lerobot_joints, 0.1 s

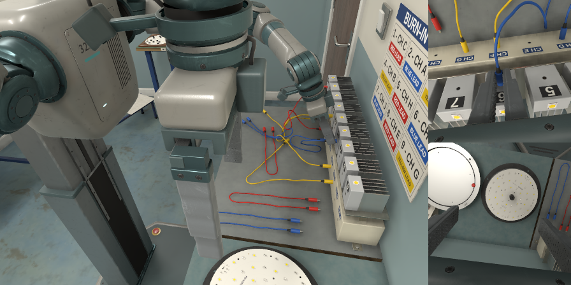R joints -22 132 31 121 -55 73 -135, 463 -331 473, 0 0 -100, 0 100 0, 128. L joints 73 40 -90 105 52 -74 71, 682 195 160, 41 0 -91, 0 100 0, 11. Torso joints 831. Base. Camera 521 -537 720, -23 75 -62, 97 21 -9
{"right_j1.pos": -22.1, "right_j2.pos": 132.3, "right_j3.pos": 31.2, "right_j4.pos": 121.0, "right_j5.pos": -54.8, "right_j6.pos": 72.8, "right_j7.pos": -134.7, "right_grip.pos": 100, "left_j1.pos": 73.4, "left_j2.pos": 39.6, "left_j3.pos": -90.0, "left_j4.pos": 104.5, "left_j5.pos": 51.9, "left_j6.pos": -73.8, "left_j7.pos": 70.6, "left_grip.pos": 9, "t1.pos": 831.5, "forward.pos": 0.0, "left.pos": 0.0, "turn_left.pos": 0.0}

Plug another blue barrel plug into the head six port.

{"right_j1.pos": -22.1, "right_j2.pos": 132.3, "right_j3.pos": 31.2, "right_j4.pos": 121.1, "right_j5.pos": -54.8, "right_j6.pos": 72.8, "right_j7.pos": -134.7, "right_grip.pos": 100, "left_j1.pos": 73.5, "left_j2.pos": 39.5, "left_j3.pos": -90.0, "left_j4.pos": 104.4, "left_j5.pos": 52.0, "left_j6.pos": -73.9, "left_j7.pos": 70.6, "left_grip.pos": 20, "t1.pos": 831.5, "forward.pos": -0.1, "left.pos": 0.0, "turn_left.pos": 0.0}
